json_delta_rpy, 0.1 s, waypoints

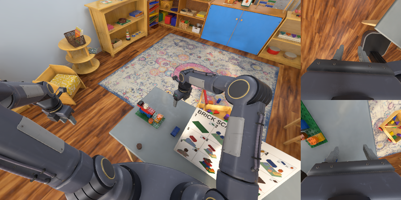R 586 -70 102, 0 0 -100, 75 -66 0, 78. L 278 487 187, 0 0 -100, 1 -100 0, 45. Base. Camera 47 17 767, 61 12 -78, 20 -98 0

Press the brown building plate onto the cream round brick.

{"right": {"position": {"x": -13.3, "y": -51.2, "z": -5.8}, "rotation": {"roll": -0.1, "pitch": 0.1, "yaw": -0.3}}, "left": {"position": {"x": -0.1, "y": -0.4, "z": 0.2}, "rotation": {"roll": 0.1, "pitch": 0.0, "yaw": 0.0}}}
